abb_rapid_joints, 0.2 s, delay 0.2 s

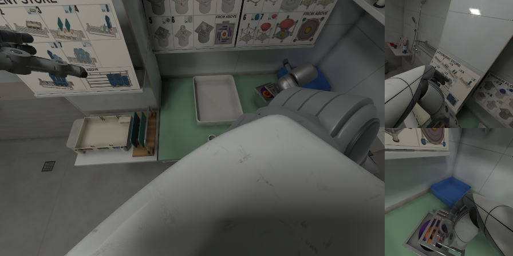R joints -35 37 34 107 18 -71 96, 203 -790 174, 37 -2 -93, -30 -95 -10, 22, tips 14 24 134, 18 76 136, 7 48 68, -11 46 60. L joints 148 59 -99 144 -115 56 -4, 404 -21 634, 27 -76 -59, -94 -34 0, 104, tips 9 10 133, 25 -112 135, 7 -113 135, -11 -113 131. Torso joints 920. Base. Camera 100 -47 780, 35 -32 -88, -67 -74 0
T_ROB_R: MoveAbsJ [-34.9,36.8,34.0,107.0,18.1,-71.4,95.7], vmax, fine, tool0;
T_ROB_R: g_MoveTo 22.0;
T_ROB_R: Set_thumb [14.2,23.9,133.9];
T_ROB_R: Set_index [18.1,75.7,135.5];
T_ROB_R: Set_middle [7.3,48.5,67.9];
T_ROB_R: Set_ring [-10.8,46.2,60.0];
T_ROB_L: MoveAbsJ [147.9,59.5,-99.0,143.9,-114.6,55.8,-4.3], vmax, fine, tool0;
T_ROB_L: g_MoveTo 103.7;
T_ROB_L: Set_thumb [8.8,9.9,133.1];
T_ROB_L: Set_index [24.9,-112.5,134.8];
T_ROB_L: Set_middle [6.5,-112.5,135.3];
T_ROB_L: Set_ring [-11.3,-113.2,131.3];
Set_torso [920.5];
Set_base [0.0,0.0,0.0];

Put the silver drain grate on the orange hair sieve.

T_ROB_R: MoveAbsJ [-31.8,38.3,32.4,104.7,17.2,-72.2,96.6], vmax, fine, tool0;
T_ROB_R: g_MoveTo 6.8;
T_ROB_R: Set_thumb [15.2,48.9,126.9];
T_ROB_R: Set_index [20.4,50.8,127.4];
T_ROB_R: Set_middle [7.3,48.0,68.3];
T_ROB_R: Set_ring [-10.7,46.1,60.3];
T_ROB_L: MoveAbsJ [148.0,59.6,-99.0,144.0,-114.5,55.8,-4.3], vmax, fine, tool0;
